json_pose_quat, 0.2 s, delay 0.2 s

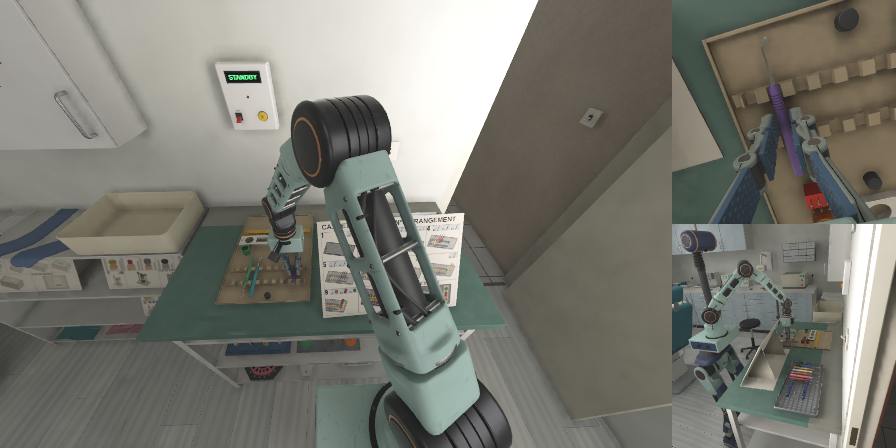R 458 258 41, 0 -1 -100, 0 100 -1, 16. Base. Camera 3 132 682, 72 -3 -69, -4 -100 0
{"arm": {"position": [0.458, 0.258, 0.041], "rotation": [0.001, -0.001, -1.000, 0.003], "gripper": 0.016}, "base": [0.000, 0.000, 0.000]}

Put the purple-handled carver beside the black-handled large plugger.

{"arm": {"position": [0.458, 0.258, 0.035], "rotation": [0.001, -0.001, -1.000, -0.001]}}
